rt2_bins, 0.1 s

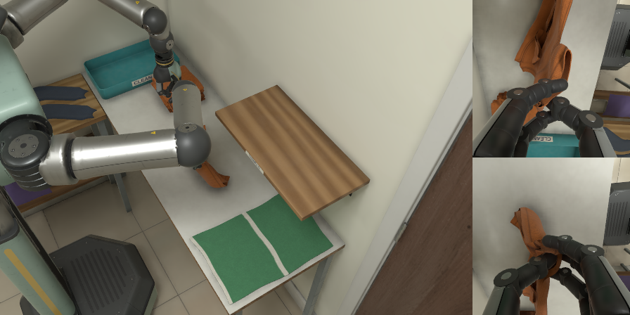R 511 -140 922, 5 0 -100, -100 0 -5, 0, tips 0 -2 140, 23 -2 142, 0 15 148, -23 -2 141. L 549 104 1000, 1 -1 -100, -100 1 -1, 0, tips 0 -2 142, 23 11 140, 0 -16 150, -23 9 141. Base. Camera 120 -1015 2130, 33 53 -78, 85 -52 1

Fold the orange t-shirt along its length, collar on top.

0 128 128 130 128 128 128 255 128 128 128 128 128 128 128 128 128 128 128 128 126 129 131 128 128 128 255 128 128 128 128 128 128 128 128 128 128 128 128 128 128 128
